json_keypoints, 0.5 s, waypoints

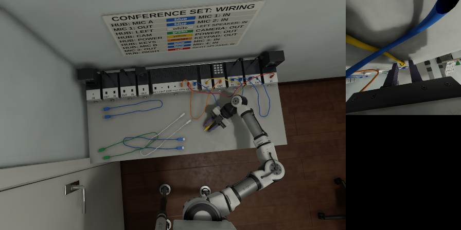R 600 -74 16, -55 61 -58, -74 -68 0, 28. Base. Camera 489 109 1319, 13 1 -99, 4 -100 0
{"arm": {"points": [666.4, -147.1, 84.6, 618.2, -58.1, 15.7, 582.5, -90.8, 15.5]}, "base": [0.0, 0.0, 0.000]}

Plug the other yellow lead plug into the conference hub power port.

{"arm": {"points": [666.2, -147.0, 84.3, 607.6, -67.5, 15.3, 592.6, -81.3, 15.2]}, "base": [0.2, -0.1, 0.000]}
